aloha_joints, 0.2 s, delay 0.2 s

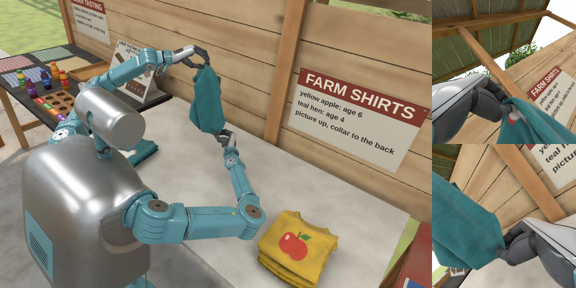R joints 82 33 -77 88 125 0 28, 659 16 156, 1 100 -9, 100 0 9, 0, tips 15 42 122, 21 56 125, 4 56 124. L joints 118 41 -65 96 60 -39 37, 660 94 452, 67 -46 -58, -47 33 -82, 0, tips 17 -42 122, 21 -58 125, 4 -56 124. Torso joints 166. Base. Camera -168 -683 906, 61 52 -60, 67 -74 4
[2.057, 0.722, -1.133, 1.671, 1.046, -0.673, 0.643, 0.00, 0.017, -0.042, 0.122, 0.021, -0.058, 0.125, 0.004, -0.056, 0.124, 1.439, 0.583, -1.346, 1.535, 2.190, -0.003, 0.497, 0.00, 0.015, 0.042, 0.122, 0.021, 0.056, 0.125, 0.004, 0.056, 0.124, 0.166, 0.000, 0.000, 0.000]

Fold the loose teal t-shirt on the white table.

[2.064, 0.729, -1.137, 1.668, 1.067, -0.691, 0.631, 0.00, 0.017, -0.055, 0.117, 0.020, -0.045, 0.120, 0.004, -0.051, 0.122, 1.602, 0.647, -1.508, 1.574, 2.210, 0.019, 0.518, 0.00, 0.017, 0.057, 0.116, 0.020, 0.045, 0.120, 0.004, 0.052, 0.123, 0.166, 0.000, 0.000, 0.000]
